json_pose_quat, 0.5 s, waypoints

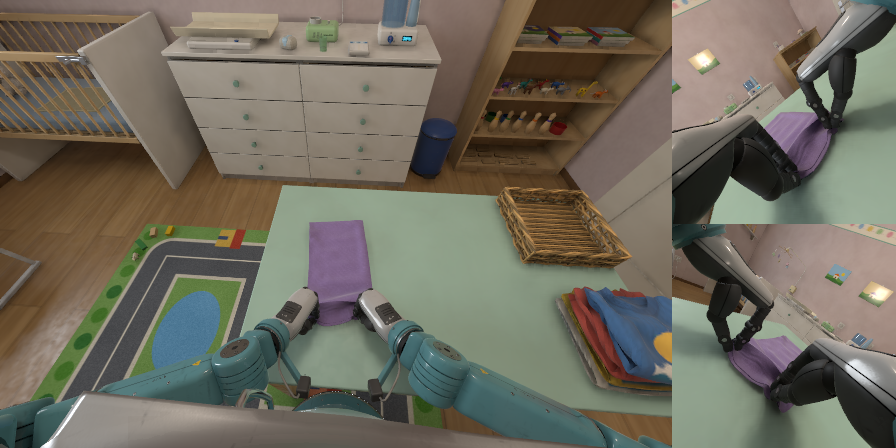R 334 -29 801, 22 26 -94, 86 40 31, 0, tips 15 41 126, 22 49 125, 5 48 126. L 329 68 801, 25 -22 -94, -92 23 -30, 0, tips 15 -28 123, 19 -40 121, 5 -42 123. Base. Camera 136 7 1375, 61 5 -79, 9 -100 0
{"right": {"position": [0.334, -0.029, 0.801], "rotation": [0.023, 0.521, 0.836, 0.171], "gripper": 0.000, "thumb": [0.015, 0.041, 0.126], "index": [0.022, 0.049, 0.125], "middle": [0.005, 0.048, 0.126]}, "left": {"position": [0.329, 0.068, 0.801], "rotation": [0.036, -0.597, 0.784, -0.165], "gripper": 0.000, "thumb": [0.015, -0.028, 0.123], "index": [0.019, -0.040, 0.121], "middle": [0.005, -0.042, 0.123]}, "base": [0.000, 0.000, 0.000]}

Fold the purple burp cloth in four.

{"right": {"position": [0.337, -0.029, 0.817], "thumb": [0.016, 0.054, 0.121], "index": [0.021, 0.041, 0.122], "middle": [0.005, 0.044, 0.124]}, "left": {"position": [0.332, 0.069, 0.816], "rotation": [0.036, -0.597, 0.784, -0.166], "thumb": [0.016, -0.034, 0.122], "index": [0.020, -0.041, 0.123], "middle": [0.004, -0.044, 0.124]}}
